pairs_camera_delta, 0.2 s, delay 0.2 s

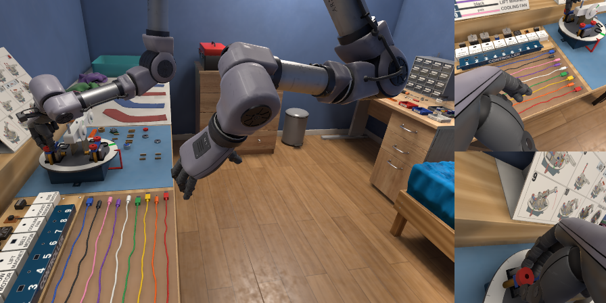R -576 -16 895, 2 86 51, -84 -27 48, 15, tips 10 30 124, 22 62 125, 5 59 125, -12 43 55, -28 40 51. L -36 34 580, 18 47 86, 96 -29 -5, 96, tips 15 12 123, 26 -105 124, 5 -106 125, -16 -106 122, -40 -102 103. Base. Camera 568, 5 -89 -46

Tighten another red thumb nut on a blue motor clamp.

R: position x=-2 y=+0 z=-2 rotation rx=+0.9 ry=+12.0 rz=+6.7 grip=-15 thumb thumb_x=+14 thumb_y=+19 thumb_z=-6 index index_x=-1 index_y=-8 index_z=-3 middle middle_x=+0 middle_y=-4 middle_z=-2 ring ring_x=+0 ring_y=-1 ring_z=+1 little little_x=+0 little_y=+0 little_z=+0 | L: position x=+0 y=+0 z=-1
